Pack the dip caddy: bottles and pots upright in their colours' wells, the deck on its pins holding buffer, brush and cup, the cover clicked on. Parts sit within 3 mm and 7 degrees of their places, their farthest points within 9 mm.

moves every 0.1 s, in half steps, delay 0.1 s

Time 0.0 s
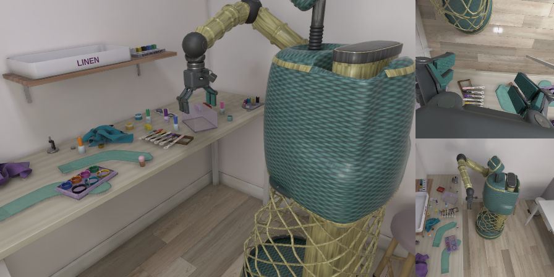C525 R487594519500600499421500439112e547513622

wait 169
B500500501
B500500505
B500500511
B500500518
B500500524
R500500498 B500500530
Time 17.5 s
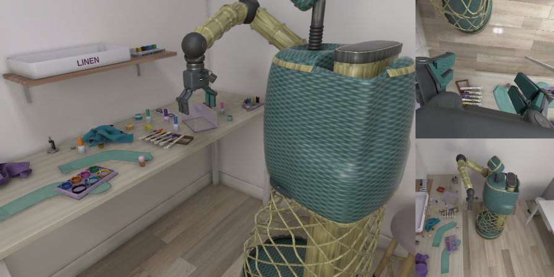C525 R487594516500600499423500436112e543513620

B500500536
B500500543
B500500548
B500500553
R500500498 B500500558
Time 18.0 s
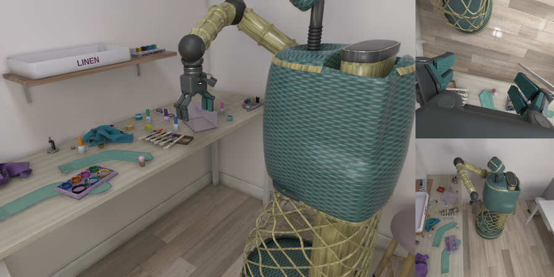C525 R486594499500600499433500426112e526513611

B500500563
B500500566
B500500570
B500500574
B500500577
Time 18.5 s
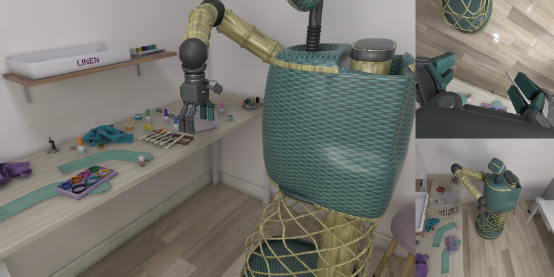C525 R489594473501600500453500412112e501513590

B500500579
B500500581
B500500582
B500500583
B500500584
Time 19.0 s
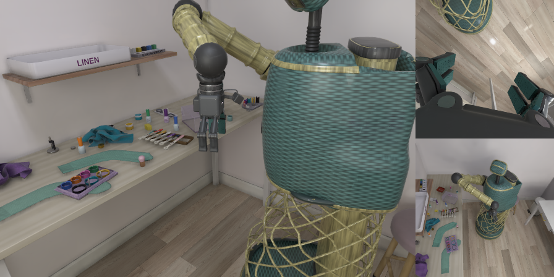C525 R504594439501600500485500401112e474513550

B500500583
B500500583
B500500582
B500500580
B500500577
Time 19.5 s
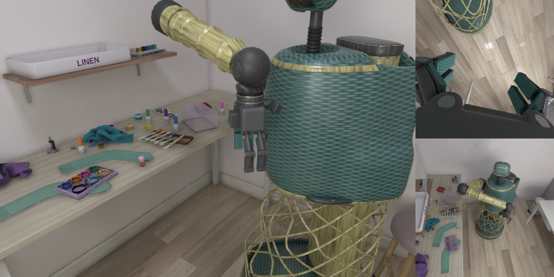C525 R525594415501600500514500401112e465513517

B500500575
B500500571
B500500568
B500500564
B500500560
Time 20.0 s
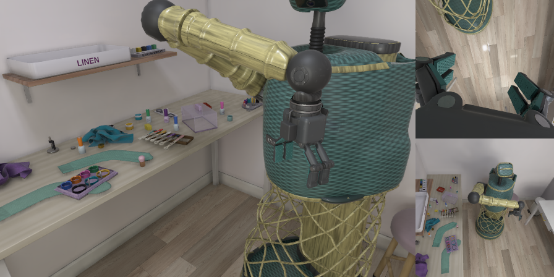C525 R552594399501600500541500409112e466513480

B500500555
B500500549
B500500544
B500500539
B500500533
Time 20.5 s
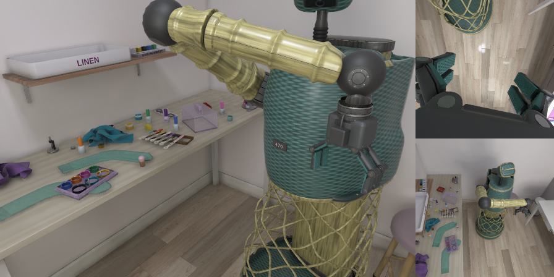C525 R575594392500600500560500420112e474513451

B500500526
R498500500 B500500520
B500500514
B500500507
B502500502
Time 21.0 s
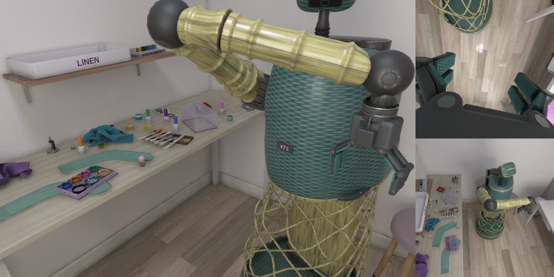C525 R583594391500600500566500425112e477513443

R498498502 B509500500
R498500500 B518500500
B527500499
B535500499
B543500500
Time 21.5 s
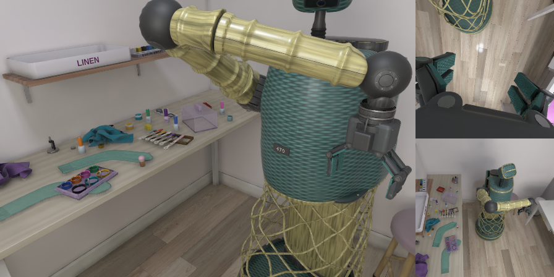C525 R578594386500600500567500426112e472513438

B551500500
B557500500
B561500500
B565500500
B567500500
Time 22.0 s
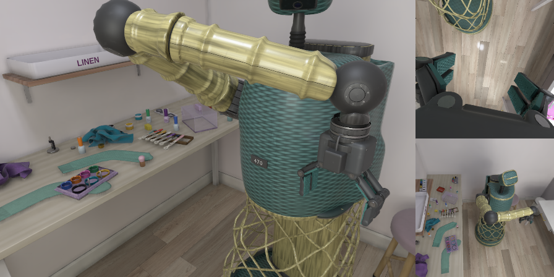C525 R554594365500600500567500426112e445513414

B568500500
B567500500
B566500500
B562500500
B557500500
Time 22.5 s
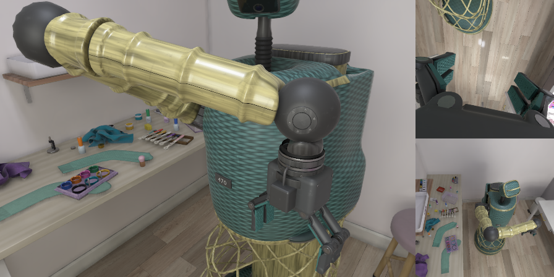C525 R526594340501600500567500426112e417513390

B552500500
B546500500
B538500500
B529500500
B520500500
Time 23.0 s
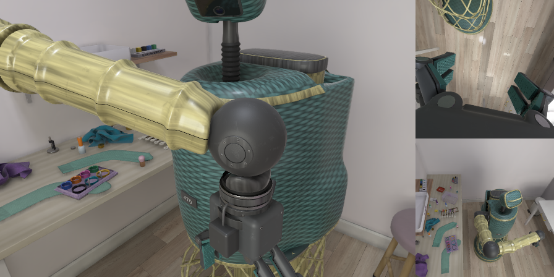C525 R508594324501600501567500426112e402513377

B511500500
B503500499
B499500495
B499500489
B500500482
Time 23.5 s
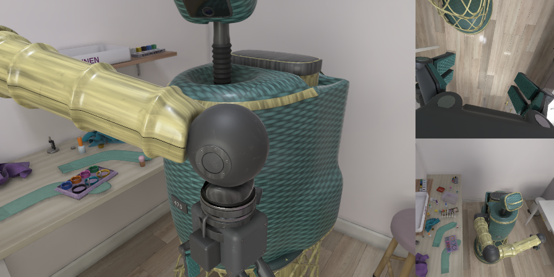C525 R503594321501600500566500425112e397513374

B500500476
B500500471
R500498502 B499500465
B499500460
B500500455
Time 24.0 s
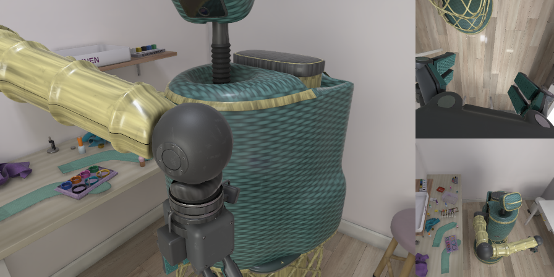C525 R491594323501600500557500418112e391513390

B500500449
B500500444
B500500441
B500500437
R498500500 B500500432
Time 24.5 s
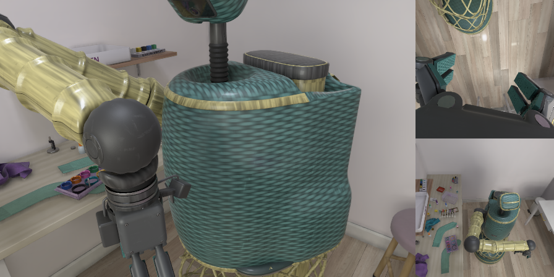C525 R472594330501600500541500409112e386513411

B500500428
B500500426
B500500424
B500500421
B500500419
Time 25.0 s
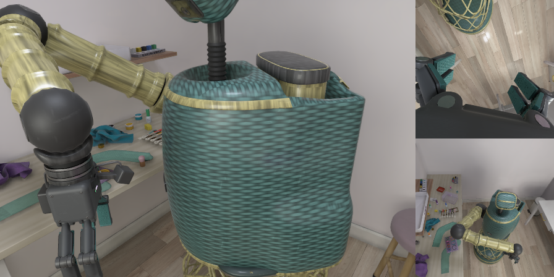C525 R446594345501600500515500401112e386513448

B500500417
B500500416
B500500416
B500500416
B500500417
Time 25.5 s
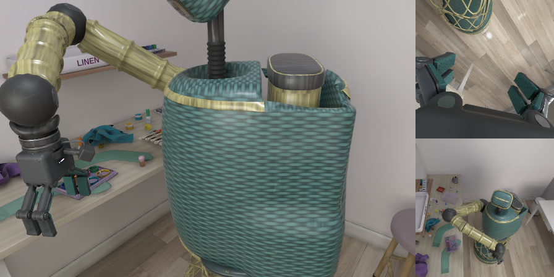C525 R423594372501600500483500401112e398513488

B500500416
B500500418
B500500419
B500500421
B500500424
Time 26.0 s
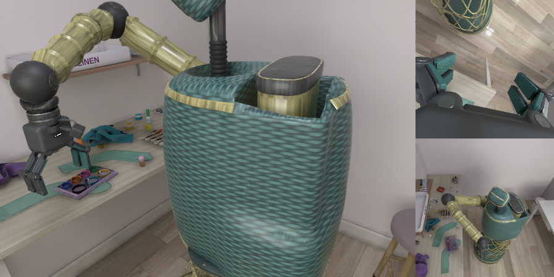C525 R408594407501600500450500413112e428513527

B500500427
B500500430
B500500433
B500500437
B500500441
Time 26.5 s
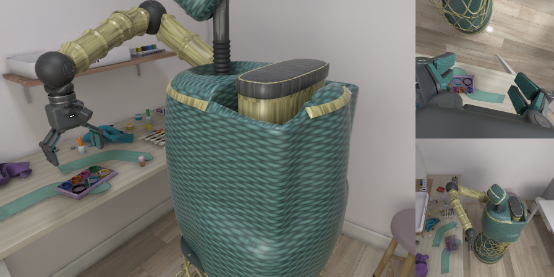C525 R406594435501600499430500428112e451513544

B500500446
R500500498 B500500450
B500500455
B500500461
B500500466
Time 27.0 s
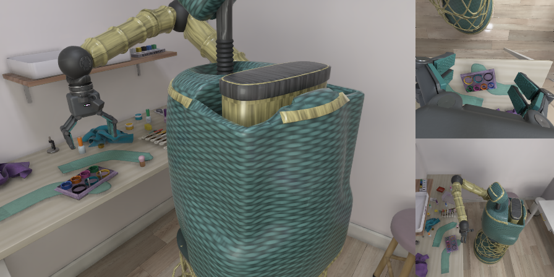C525 R410594457500600499417500444112e476513555

B500500472
B500500477
R500500498 B500500483
B500500489
hold
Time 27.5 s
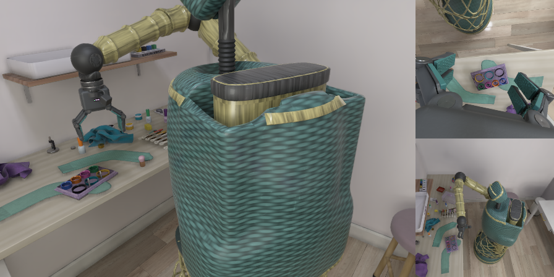C525 R413594467500600499412500453112e489513558

hold
hold
hold
R500498506500502500500
R497496516500508500500
R495492528500516502500
